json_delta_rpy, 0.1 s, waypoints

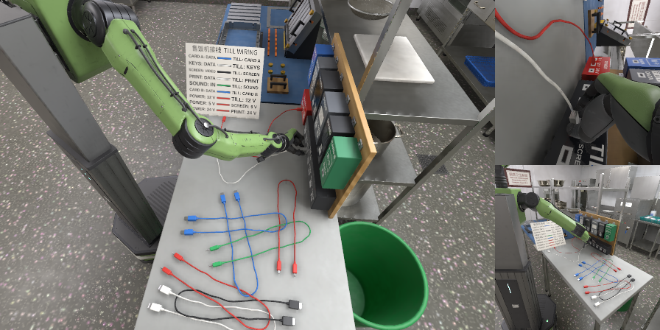R 416 -615 875, 44 -65 -62, 83 56 1, 12, tips 17 28 123, 16 64 125, 6 45 63, -10 43 56. Base. Camera -252 -826 1628, 49 35 -79, 60 -80 2

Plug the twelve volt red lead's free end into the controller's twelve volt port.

{"arm": {"position": {"x": 0.7, "y": -1.1, "z": -0.2}, "rotation": {"roll": 0.1, "pitch": 0.2, "yaw": 0.1}, "grip": 0.13, "thumb": {"thumb_x": -0.1, "thumb_y": -0.8, "thumb_z": 0.1}, "index": {"index_x": -1.2, "index_y": 2.2, "index_z": 0.3}, "middle": {"middle_x": 0.0, "middle_y": -1.0, "middle_z": 6.6}, "ring": {"ring_x": 0.0, "ring_y": -1.7, "ring_z": 5.4}}, "base": {"forward": -0.3, "left": 0.0, "turn_left": 0.0}}
